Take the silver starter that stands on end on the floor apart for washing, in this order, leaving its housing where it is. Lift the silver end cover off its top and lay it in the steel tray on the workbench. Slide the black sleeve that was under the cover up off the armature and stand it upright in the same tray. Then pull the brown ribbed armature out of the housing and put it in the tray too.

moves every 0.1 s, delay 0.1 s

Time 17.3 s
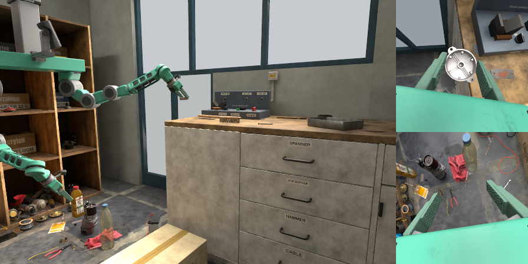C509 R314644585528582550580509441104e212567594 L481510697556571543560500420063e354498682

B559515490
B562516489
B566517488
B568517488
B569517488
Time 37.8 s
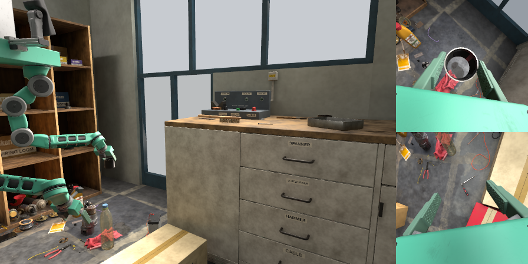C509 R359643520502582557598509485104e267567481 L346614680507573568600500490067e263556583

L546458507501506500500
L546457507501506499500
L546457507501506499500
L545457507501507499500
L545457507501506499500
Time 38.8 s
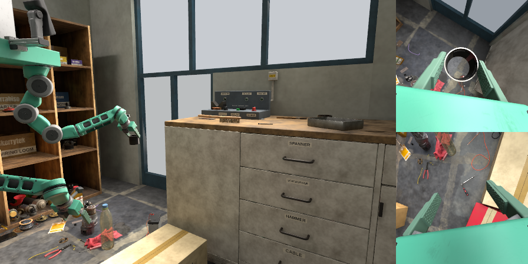C509 R359643520502582557598509485104e267567481 L390574686522571566595499469067e293555602

L545457507501506500500
Re500501500 L545457506501506500500e539478517
L545457506501507499500
L545458506501507499500
L545458506500506499500
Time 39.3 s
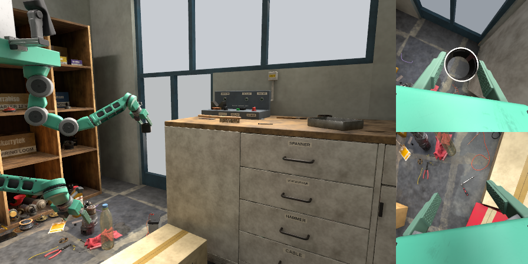C509 R359643521502582557598509485104e267567481 L412554689529571565591500459067e312546611

L545457506500506500500
L545456506501506499500
L545457506501506499500
L545458505501506499500
L545457506501507499500
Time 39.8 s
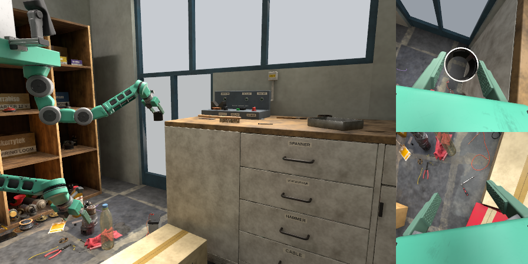C509 R359643521502582557598509485104e267567481 L433534691535570562587500451067e331532618

L545457506501507499500
L545457506501507499500
L544458506501506499500
L539463505501505500500
L530472504500504500500
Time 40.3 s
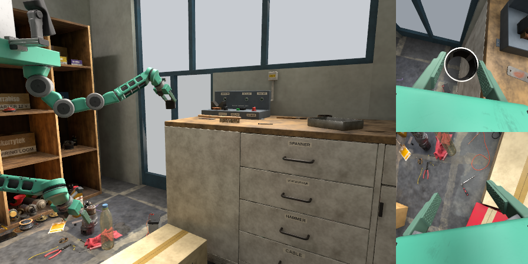C509 R359643520502582557598509485104e267567481 L455513694542570558581500442067e347511624

L518483502500503499500
L508493501
hold
hold
hold
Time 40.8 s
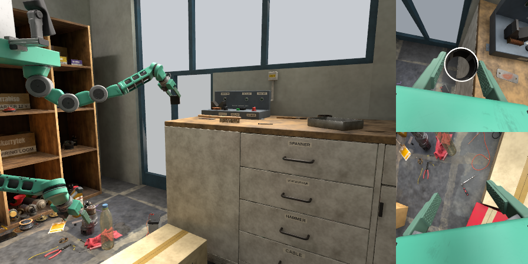C509 R359644520502582557598509485104e267567481 L461508695544569557579499439067e353500626

hold
hold
L500499501
L501499501
hold
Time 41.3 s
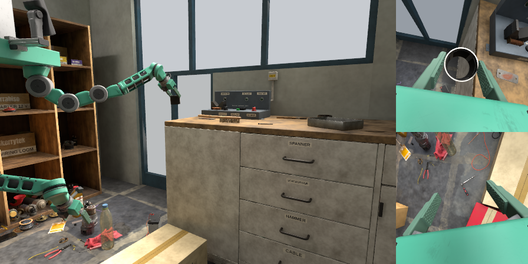C509 R359644520502582557598509485104e267567481 L461508695544569557579499439067e352500626

hold
hold
hold
B502500499
B507502496
B514504491
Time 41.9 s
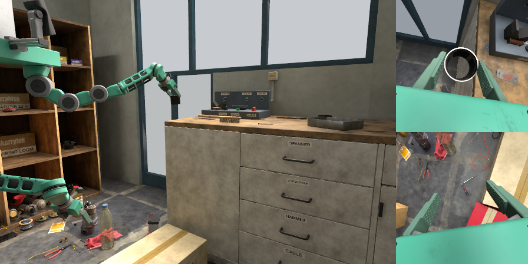C509 R359644520502582557598509485104e267567481 L462508695544569557579499439067e353500626

B523506486
B531508482
B538509478
B544511474
B550512471
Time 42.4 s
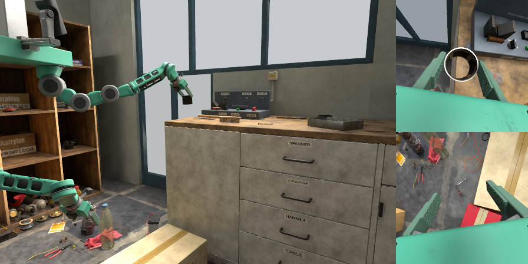C509 R373643517505582557597509479104e277567483 L487508684548569554575499434067e371500623

B556513467
B561514465
B565515462
B567515461
B570516459
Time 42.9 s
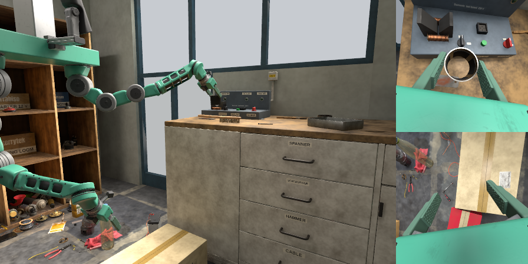C509 R402643507513582556594509466104e301567486 L536507659554569547566499425067e411500613

B572516457
B572516457
B571516458
B570516459
B567515461
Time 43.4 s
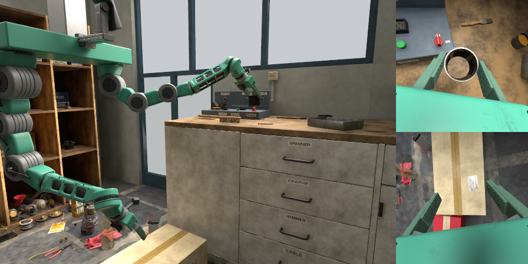C509 R434643490521582553587509452104e331567485 L590507620561569538554499416067e459500594

B564515462
B559514465
B555513468
B549511472
B543510475
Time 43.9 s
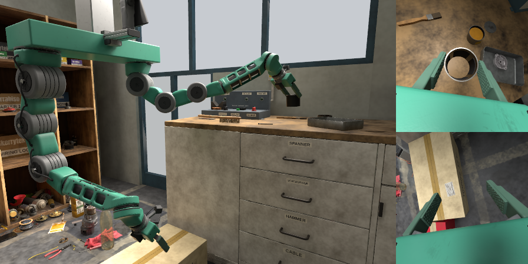C509 R459643472528582550581509441104e357567481 L630507580565569530542499409067e498500571

B536509478
B529508482
B522506487
B514503492
hold
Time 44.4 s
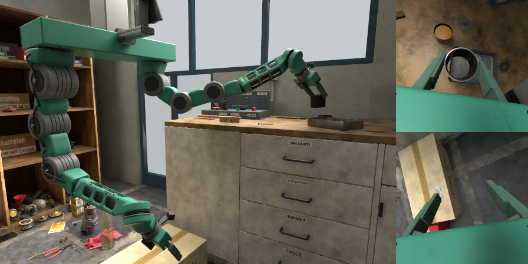C509 R471643462531582548576509436104e371567477 L649507558567569526536499407067e519500556

L498500501
hold
hold
hold
hold
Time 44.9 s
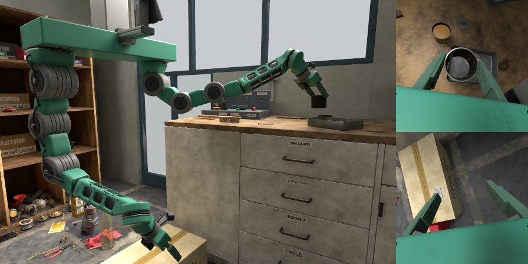C509 R470644462531582548576509436104e371567476 L649508558567569526536499407067e520500555

hold
hold
hold
hold
hold
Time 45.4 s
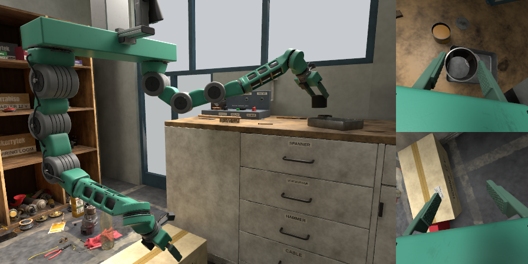C509 R471644462531582548576509436104e371567476 L649508557567569525536499407067e520500555

L503512496499500502500
L505526493499500504500
L506540492499500504500
L504540494500501502500
L502537497
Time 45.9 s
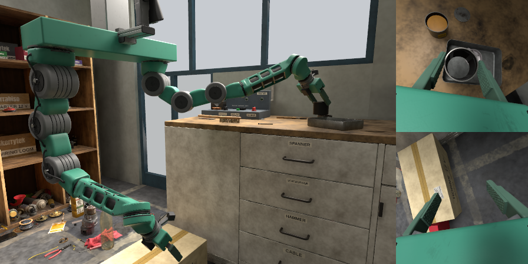C509 R471643462531582548576509436104e371567476 L651518555564572525536500407067e521500555

L500527499500500500500
L500516500
L501512500
L501507500
hold
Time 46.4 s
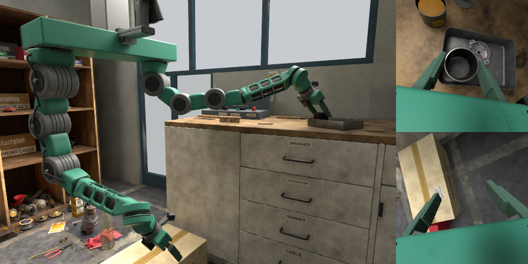C509 R471643462531582548576509436104e371567476 L651530555564573524536500407067e520507554

hold
L500501500500500500511
hold
hold
hold
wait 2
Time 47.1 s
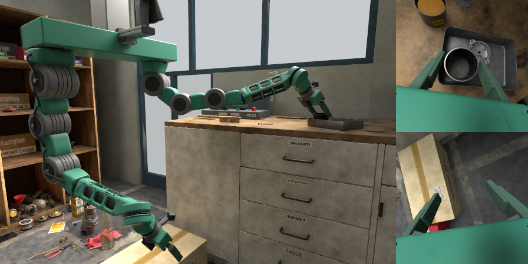C509 R471643462531582548576509436104e371567476 L651530555564573525536500407077e520507554

hold
hold
L500493500
L500481500
L501466500
L502456500501500498500
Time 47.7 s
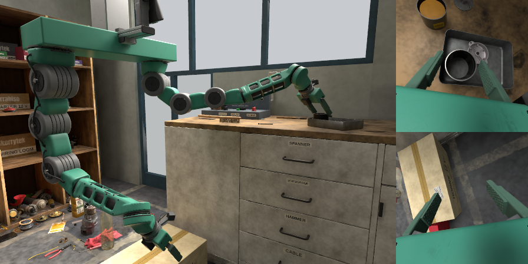C509 R471644462531582548576509436104e371567476 L651526555564573524536500407078e520506554

L502455500501500497500
L501462500502500496500
L500476501501500496500
L500489500
hold
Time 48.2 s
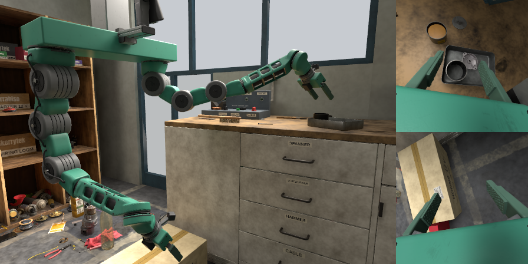C509 R471643462531582548576509436104e371567476 L652509555568569526536500407078e521498554

hold
hold
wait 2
L499501500
hold
L499500500
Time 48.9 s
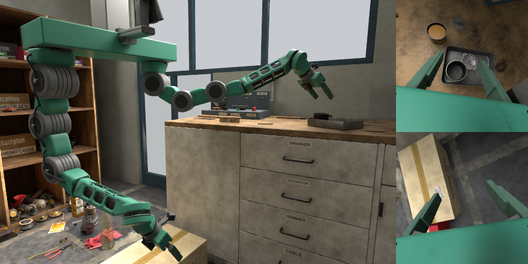C509 R471643462531582548576509436104e371567476 L651509555568569526536499407078e521499554

hold
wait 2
B499499500
B495498500
B489495499
B482492498
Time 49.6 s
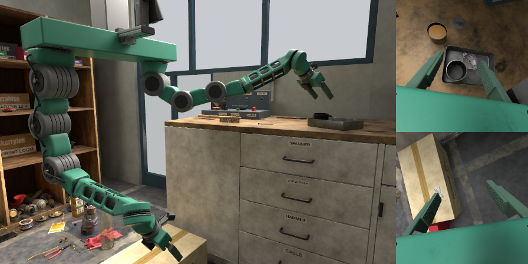C509 R471643462531582548576509436104e371567476 L651508555568568526536499407078e520499554

L497502501 B475488498
B470486498
B465484498
B460481497
B455479497
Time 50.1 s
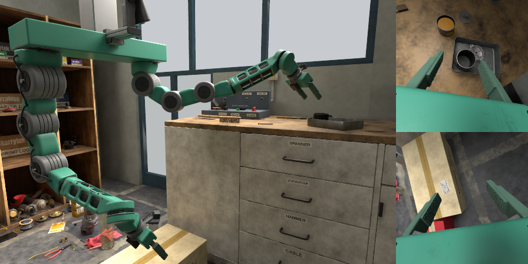C509 R456643465531582548576509435104e356567480 L636509557568569525535499406078e506499557

B450477496
B446475496
B443473496
B440472496
B437471495
